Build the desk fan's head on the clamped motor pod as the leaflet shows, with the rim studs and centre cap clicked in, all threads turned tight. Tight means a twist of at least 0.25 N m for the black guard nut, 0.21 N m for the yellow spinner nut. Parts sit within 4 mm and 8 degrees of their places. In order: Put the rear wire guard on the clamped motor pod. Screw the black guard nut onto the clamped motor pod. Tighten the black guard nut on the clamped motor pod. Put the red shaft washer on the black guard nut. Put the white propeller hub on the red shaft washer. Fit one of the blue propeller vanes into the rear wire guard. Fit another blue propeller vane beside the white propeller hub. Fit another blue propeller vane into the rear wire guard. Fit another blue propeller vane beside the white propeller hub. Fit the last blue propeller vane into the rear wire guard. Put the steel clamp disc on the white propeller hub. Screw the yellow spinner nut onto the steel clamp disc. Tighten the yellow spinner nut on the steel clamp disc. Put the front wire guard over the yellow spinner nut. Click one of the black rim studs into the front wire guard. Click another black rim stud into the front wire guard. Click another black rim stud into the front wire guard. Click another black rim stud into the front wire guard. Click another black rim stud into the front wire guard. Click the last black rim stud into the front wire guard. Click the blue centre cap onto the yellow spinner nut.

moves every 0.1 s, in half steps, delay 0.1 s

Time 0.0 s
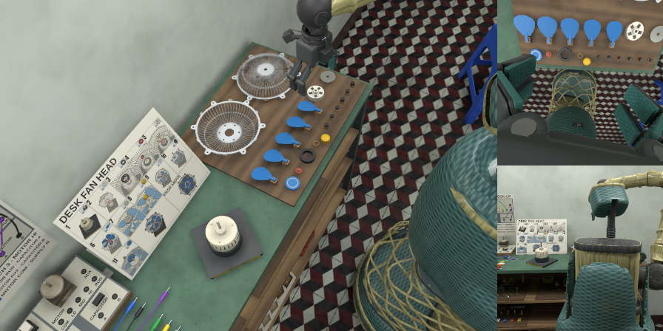C558 R522719452500600500571500570112e638651484

hold
B500500498
B500500492
B500500485
B500500477
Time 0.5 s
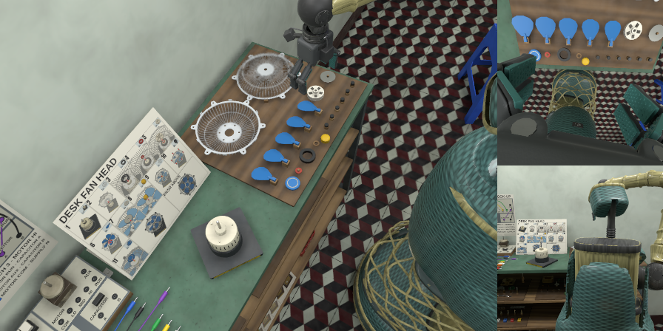C558 R523719454500600500572500569112e639651484

B500500469
R502500501 B500500462
B500500455
B500500448
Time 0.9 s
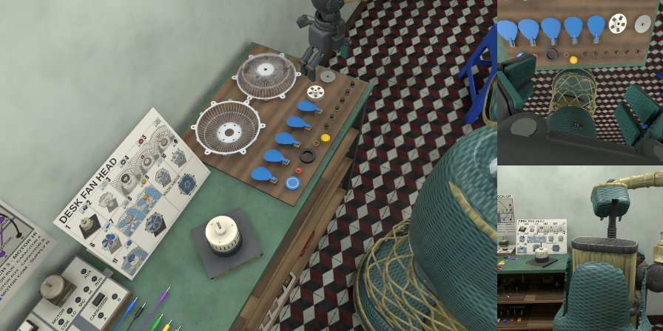C558 R531719464500600500578500563112e650651483

R502498501 B500500442
B500500437
B500500433
B500500428
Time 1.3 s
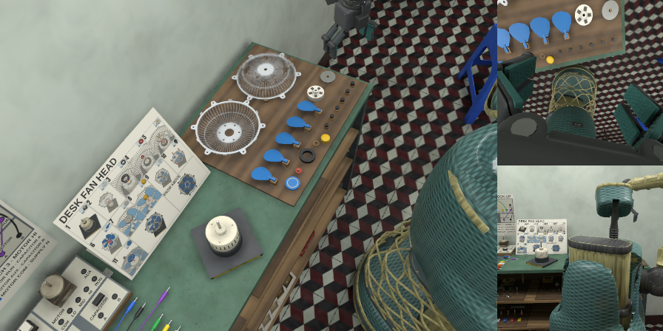C558 R552718483500600500589500546112e669651480

R500500500 B500500425
B500500422
B500500419
B500500417
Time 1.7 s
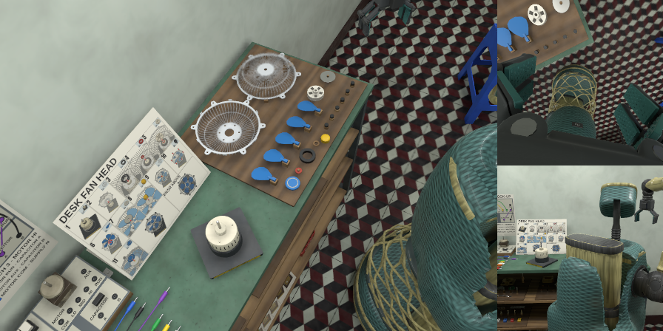C558 R581719501500600500597500524112e694651470

B500500418
B500500417
B500500418
B500500419
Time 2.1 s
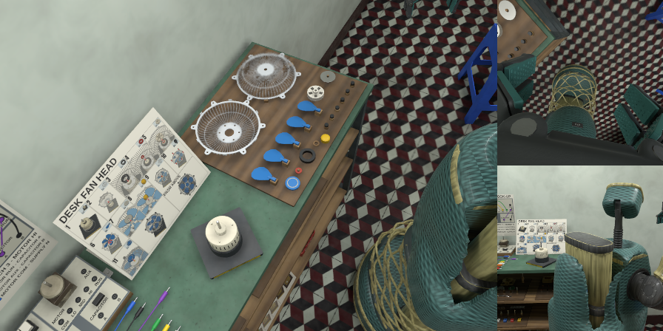C558 R616719511500600500600500500112e717651454

B500500422
B500500425
B500500428
B500500432
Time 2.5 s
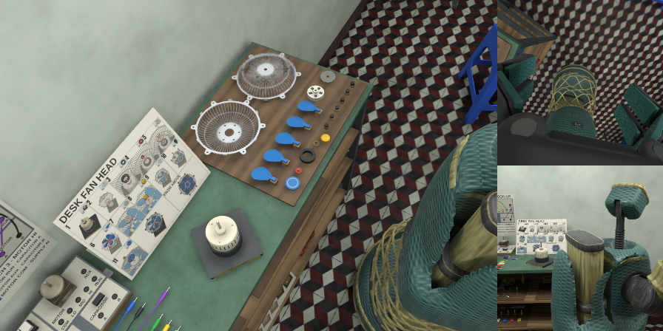C558 R649719513500600500597500476112e735651433

B500500438
B500500443
R498500499 B500500449
B500500456
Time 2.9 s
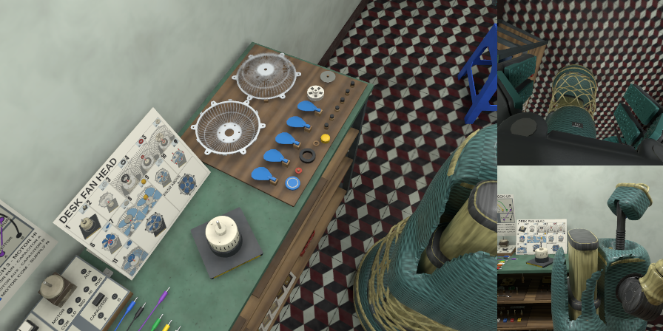C558 R676719508500600500591500459112e745651413

R498500501 B500500462
B500500470
R498500501 B500500477
B500500485
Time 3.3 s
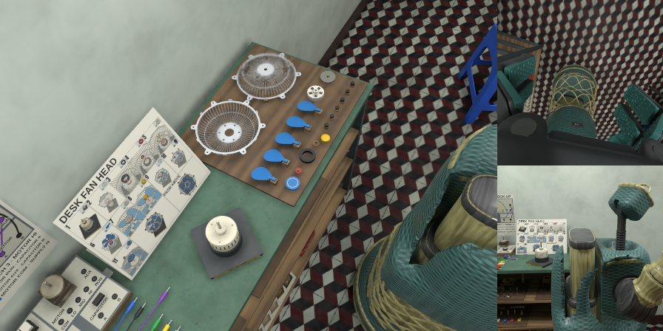C558 R690719504500600500586500449112e750651400

R496500501 B500500493
B497500499
B491500504
R499498498 B482500507
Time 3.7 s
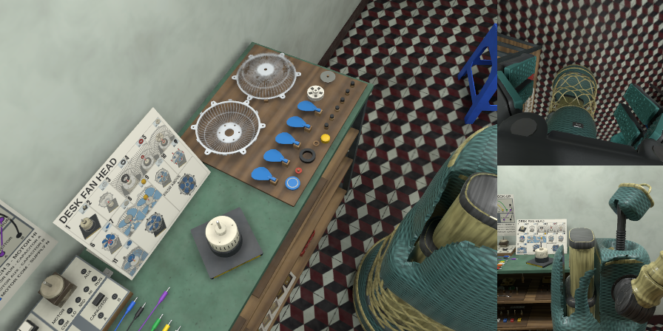C558 R692719502500600500585500448112e750651397

B474500510
B466500513
B458499516
B451499519
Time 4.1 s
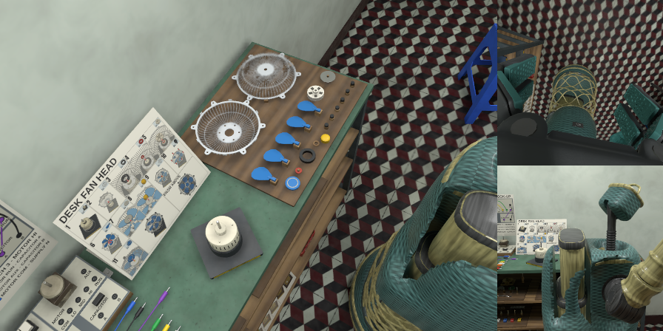C558 R683719495500600500586500450112e744651391

B445499519
B440499521
B436499523
B433498525
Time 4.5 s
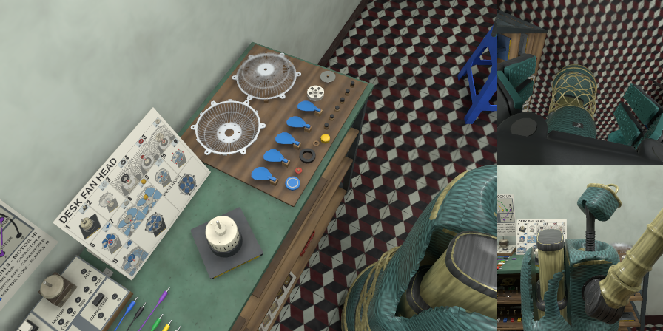C558 R661719474500600500590500456112e730651377

B431498526
B429498524
B430498523
B432498523
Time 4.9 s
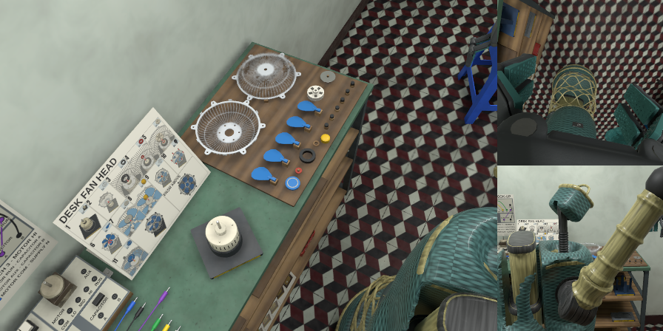C558 R637719449500600500593500463112e714651358

B434499523
B437499522
B443499521
B447499519
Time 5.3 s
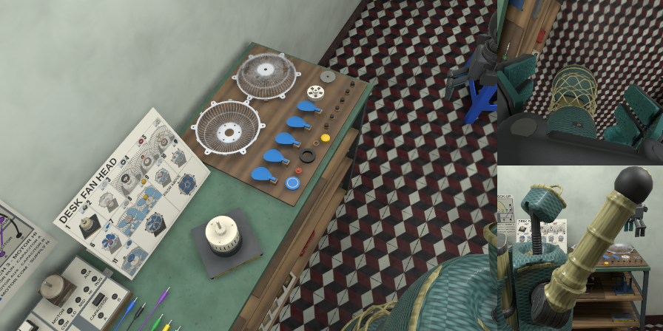C558 R618718424500600500595500470112e701651338

B453499517
B462499514
B469499510
B477500507
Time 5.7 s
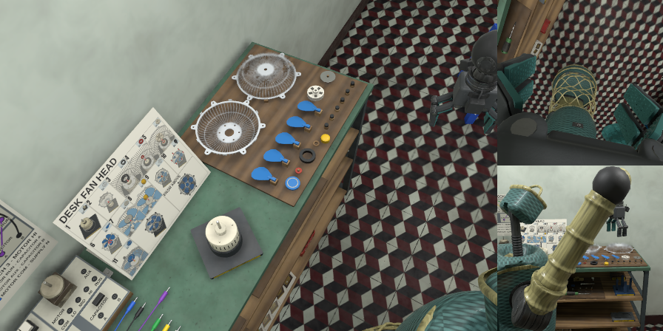C558 R605718406500600500597500475112e692650324

B485500504
hold
B499500506
B501500514
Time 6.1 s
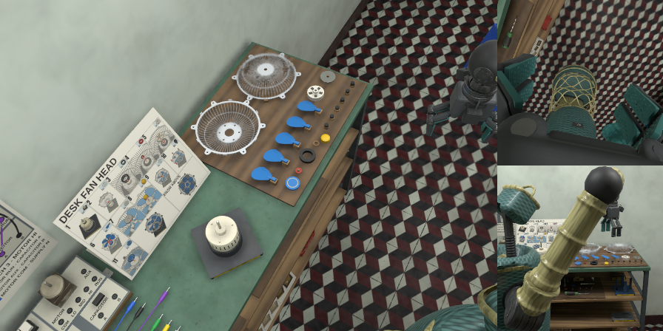C558 R603718401500600500597500475112e690650318

B501500524
B500500533
R498500501 B500500541
B501500548
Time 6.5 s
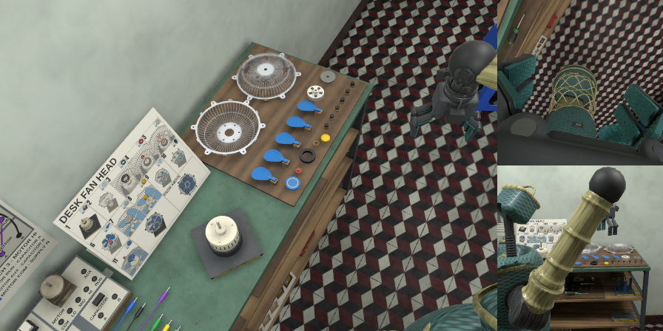C558 R591719402500600500599500483112e685651324

R498500499 B501500556
B500500563
R496500499 B500500569
B500500574
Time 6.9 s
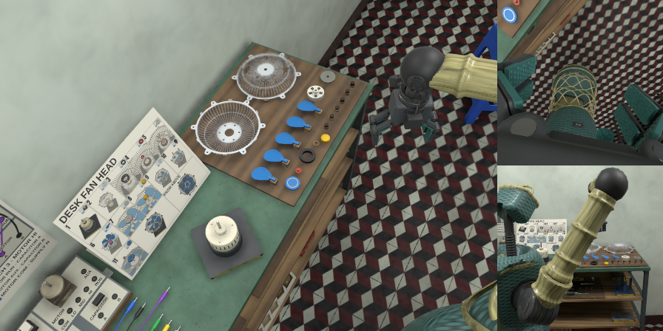C558 R566719400500600500600500501112e673651339

B500500576
B500500579
B500500581
B500500582
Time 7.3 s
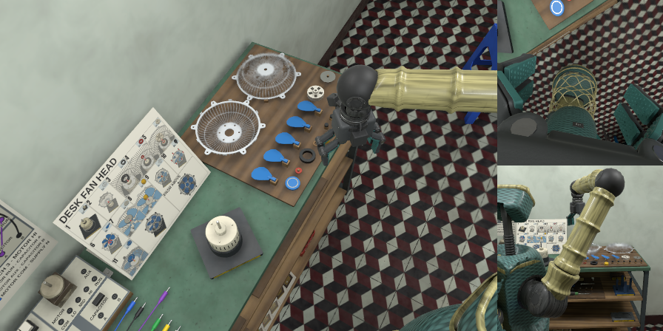C558 R534719389500600500597500524112e652650355

B500500580
B500500578
B500500574
B500500571
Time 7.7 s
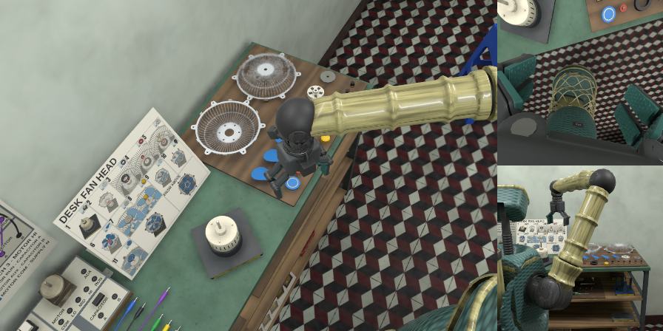C558 R504719371500600500588500547112e627650367

B500500565
B500500560
B500500553
B500500545
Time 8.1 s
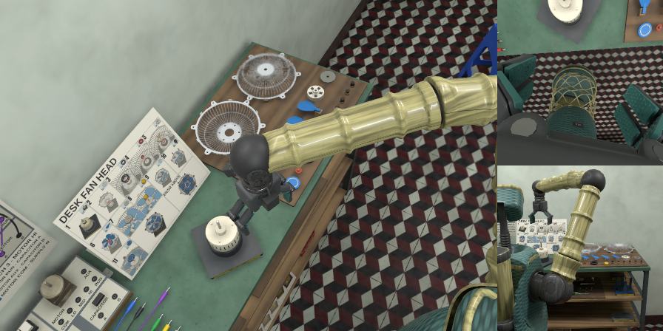C558 R486719354500600500579500561112e604650372

B500500536
R502500501 B500500527
B500500519
R501498502 B501500509
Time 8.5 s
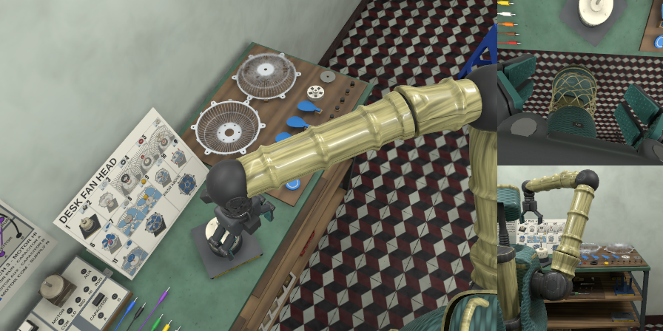C558 R475719341500600500571500570112e591650372

R501498502
hold
hold
hold
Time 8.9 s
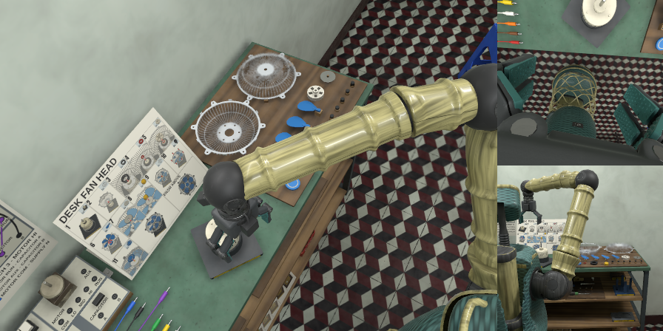C558 R474718340500600500570500571112e590651373

hold
hold
R500494500
R500482500e500482500
R501466498e500464500
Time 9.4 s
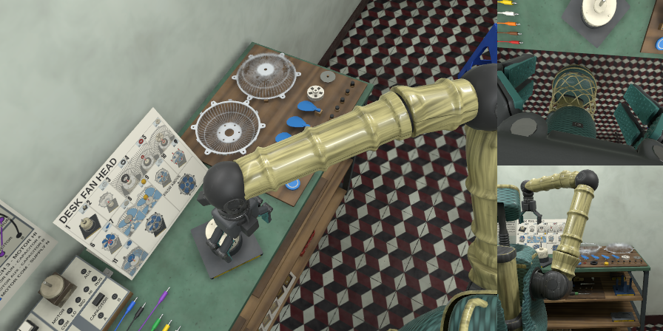C558 R474718340500600500570500571112e590650373

R501454498e500456500
R501446498e501456496
R500452500e501458498
R500458500e500460500
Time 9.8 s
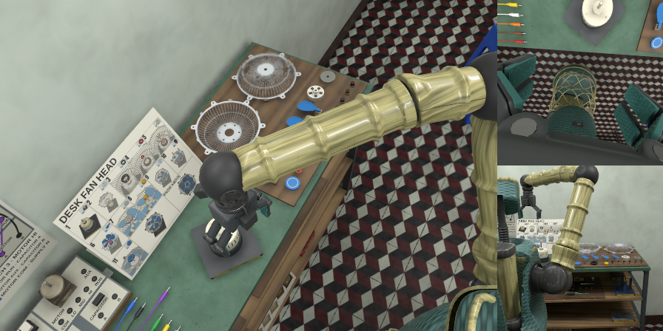C558 R474708340500600500570500571112e590642372

R498460499e500460500
R498460499e500460500
R500460500e500460500
R500462500e500460500
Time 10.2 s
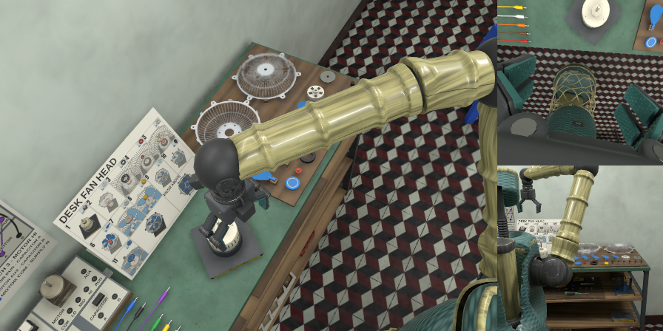C558 R474699340500600500570500571112e590633372

R500468500e499460502
R501478498e499468504
Re499484504
R500500500
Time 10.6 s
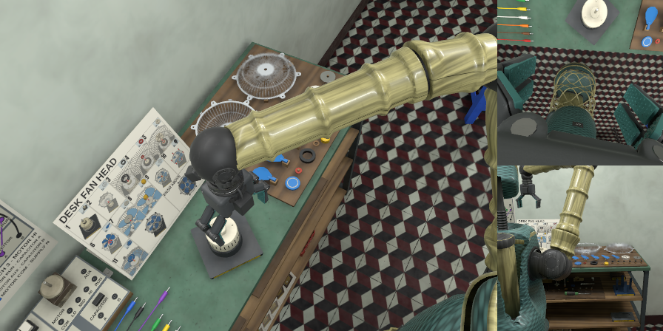C558 R474692340500600500570500571112e590625372

hold
hold
hold
R494518519502496499460
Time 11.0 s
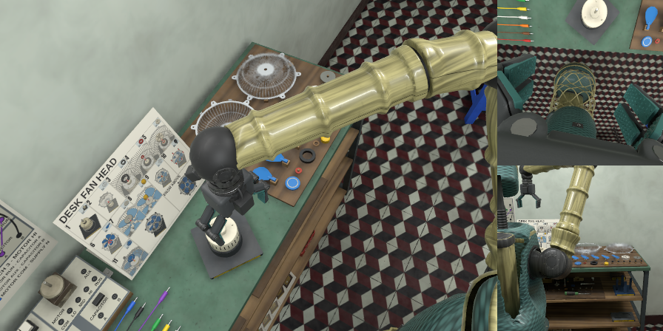C558 R474693340500600500570500571112e590624373

R490538543506490495460
R484556562507486492460
R481564572509484492460e470530531
R482570576510484493462e469534535
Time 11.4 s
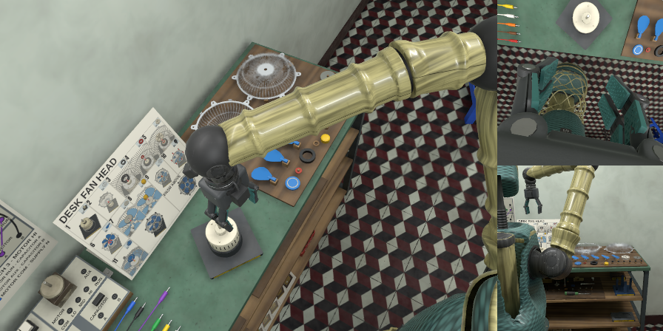C558 R471702350504600504564495576064e586627376

R483570578510484493500
R481568578510482493500
R479568577512482495500
R482568576512484495500e471532527
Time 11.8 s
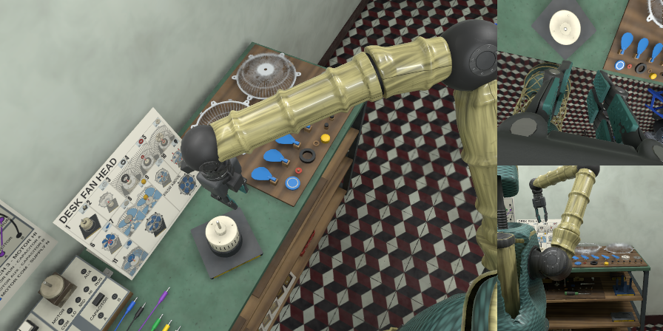C558 R467717367508599512553486583033e579634383

R483568578512484495500e471534529
R481568578512482495500e472534525
R481570578512482495500e471534521
R482568576514484496500e471532521
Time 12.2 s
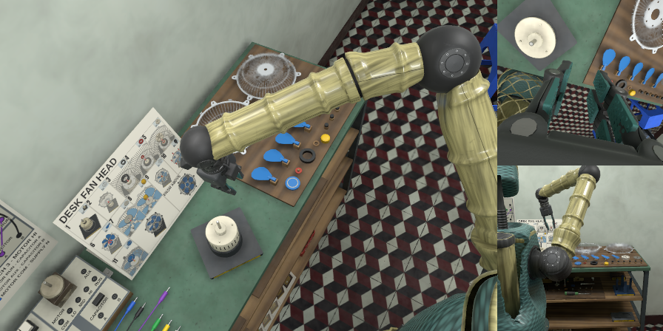C558 R463732384510597521541477588033e573642388

R482568576514484496500e471532521
R481568578513482498500e473534519
R479568577513482498500e473536519
R481568578513482498500e473536519
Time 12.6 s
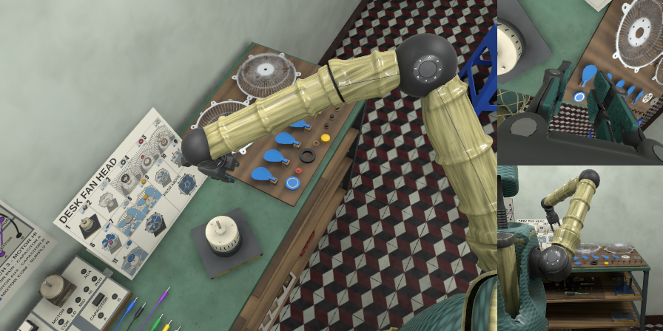C558 R459747401510595531529468590033e566650393

R480568575513482498500e474536517
R482568576513484498500e474538517
R482568576513482500500e476540518
R479568577515482500500e478540519
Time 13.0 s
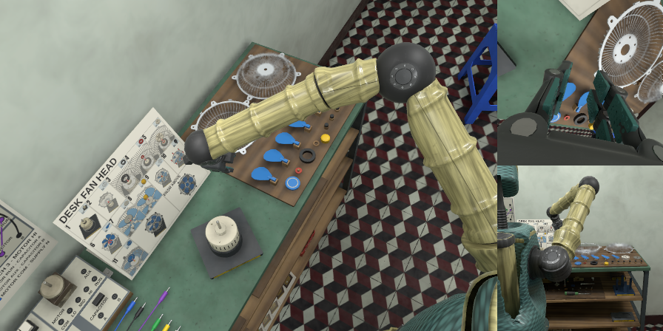C558 R455763418508591540517459590033e560658397

R482564576515484500500e477540516
R484552560510486501500e481532513
R490538543508490500500e489524509
R494516521506494502500
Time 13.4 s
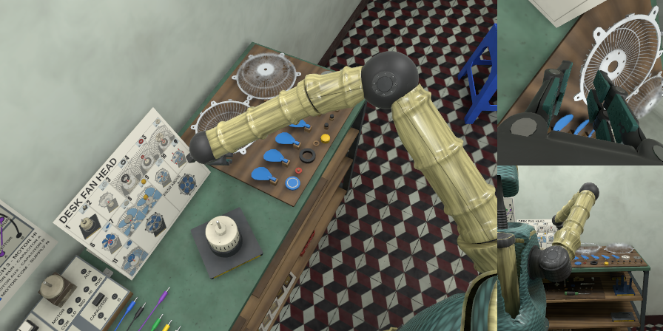C558 R451776433504588548506452588033e555667401

R498504506
hold
hold
hold
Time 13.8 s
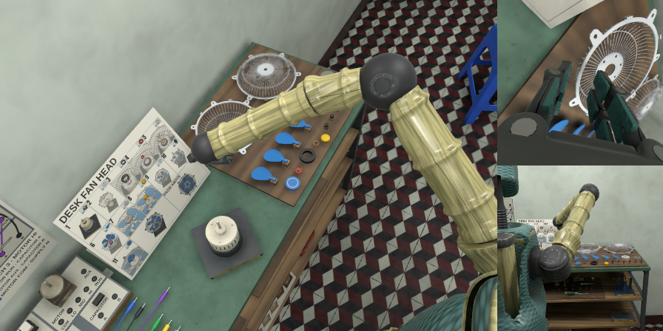C558 R451777434503587549505451587033e554669402

hold
hold
R498498499
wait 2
R501500498
hold
R499508504
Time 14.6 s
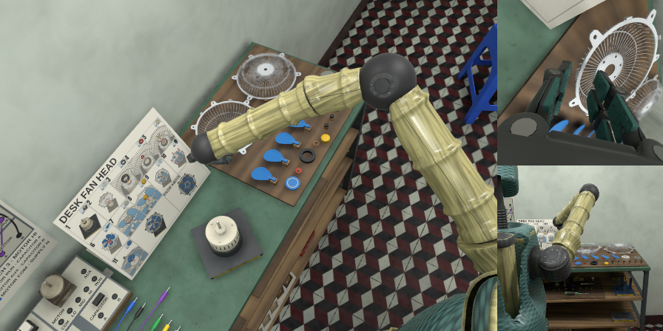C558 R451777434503587549505451587033e554669402

R499522510
R499532516
R501534519
R501534517e494524513
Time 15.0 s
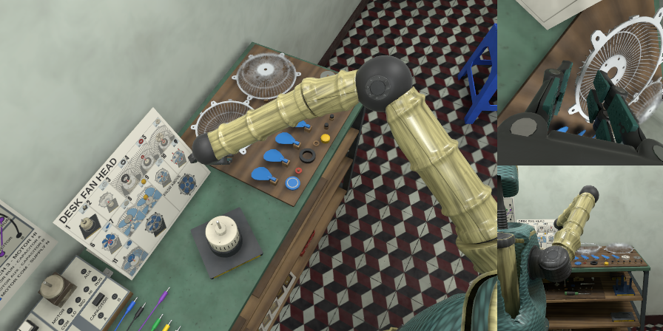C558 R450782437503587549505451587033e553671402

R501534517e496526513
R502526515
R500512506
hold
